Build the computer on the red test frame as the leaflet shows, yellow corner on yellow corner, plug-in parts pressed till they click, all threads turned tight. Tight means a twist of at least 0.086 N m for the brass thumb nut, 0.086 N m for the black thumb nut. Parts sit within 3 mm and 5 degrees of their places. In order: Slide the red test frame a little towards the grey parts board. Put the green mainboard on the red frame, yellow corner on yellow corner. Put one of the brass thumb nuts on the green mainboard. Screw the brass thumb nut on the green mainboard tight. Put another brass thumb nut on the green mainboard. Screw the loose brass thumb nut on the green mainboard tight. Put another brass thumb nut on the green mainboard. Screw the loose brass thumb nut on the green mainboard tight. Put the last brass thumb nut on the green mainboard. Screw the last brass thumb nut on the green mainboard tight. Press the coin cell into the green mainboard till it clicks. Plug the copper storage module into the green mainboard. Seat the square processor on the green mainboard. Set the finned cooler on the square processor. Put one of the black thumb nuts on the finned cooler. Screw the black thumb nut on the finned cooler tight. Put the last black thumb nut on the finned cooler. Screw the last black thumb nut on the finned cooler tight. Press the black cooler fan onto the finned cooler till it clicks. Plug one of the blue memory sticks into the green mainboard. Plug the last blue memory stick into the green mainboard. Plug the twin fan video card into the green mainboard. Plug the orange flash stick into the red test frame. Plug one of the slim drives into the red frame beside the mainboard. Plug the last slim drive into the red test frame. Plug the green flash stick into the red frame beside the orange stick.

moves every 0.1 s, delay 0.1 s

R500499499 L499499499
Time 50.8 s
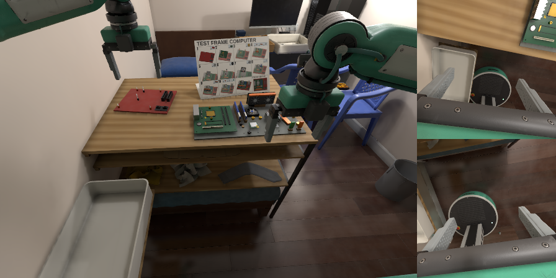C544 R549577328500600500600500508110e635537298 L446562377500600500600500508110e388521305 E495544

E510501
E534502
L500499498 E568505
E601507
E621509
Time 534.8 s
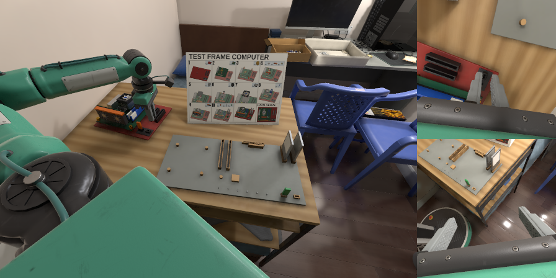C547 R616573276461573557580495560110e638535152 L445618385500600501494501400016e370558326 E540547

L561489486500479499500
L562491486500479499500
Re500499501 L561492486500479500500e541495538
L562492486500479500500
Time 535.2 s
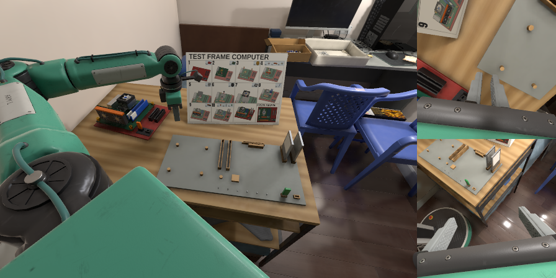C547 R616573276461573557580495560110e638535152 L471614379500600500524500403016e382558342 E540547

L561491487500478499500
L561493486500478499500
L561494486500479499500
L562494486500479499500
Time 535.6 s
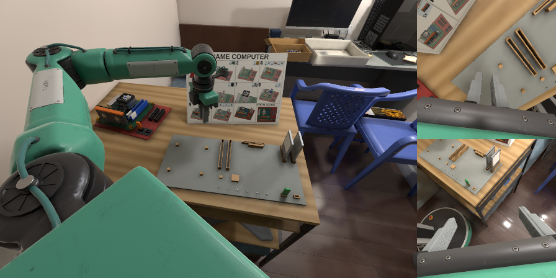C548 R616573276461573557580495560110e638535152 L497610374499600500552501415016e402555357 E540547

L562494486500479499500e559493523
L561494486500479500500
L561494486500479500500
L562495486500478499500
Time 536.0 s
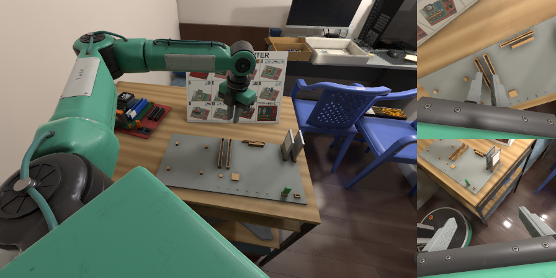C548 R616572276461573557580495560110e638534152 L523607369499600500576501435016e426551367 E540547

L561496487501479499500
L561496487501479499500
L560497486500479499500e563496499
L557498487500480499500e560495495
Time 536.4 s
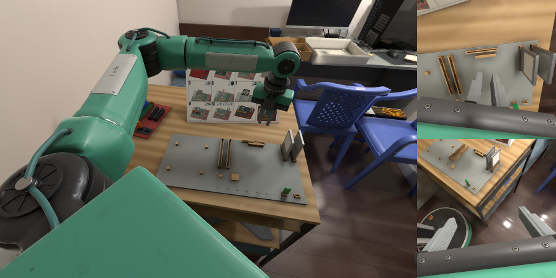C548 R616572276461572557580495560110e638534152 L549605363499600500592501461016e452550370 E540547

L551499489501482499500
L539501492501486499500
L526500495500490499500
L512500498
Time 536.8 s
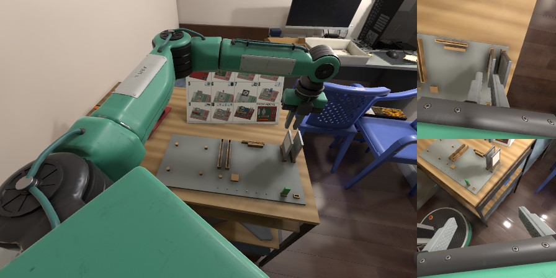C547 R616573276461572557580495560110e637534152 L568606359499600500599501484016e474550368 E540547

hold
hold
L498500500
hold
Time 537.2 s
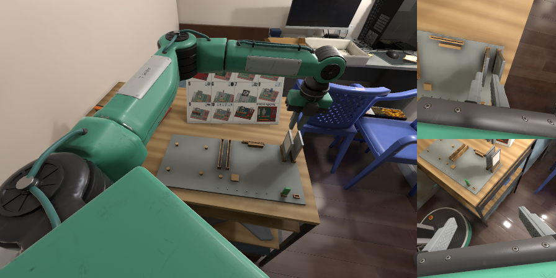C548 R616573276461572557580495560110e638534152 L571606358500600500599500486016e477550367 E540547

hold
L498499501
L497499501
hold
hold
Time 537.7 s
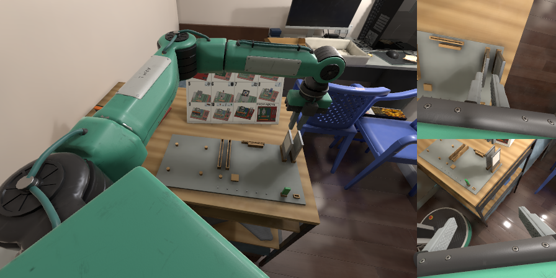C547 R616573276461572557580495560110e637534152 L570607359500600500599500486016e477550367 E540547

hold
L497510496
L496521492
L497527493
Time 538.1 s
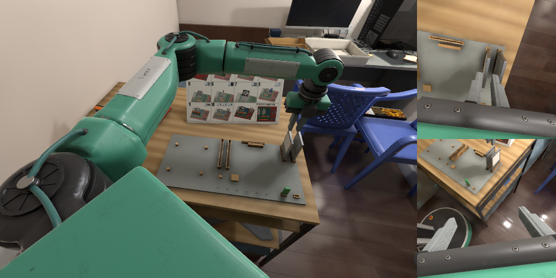C547 R616573276461572557580495560110e637534152 L570609358500600500599500486016e477551367 E540547

L498524498
L499518500e501508500
Re502500503 L499513500e502504500
L499508499
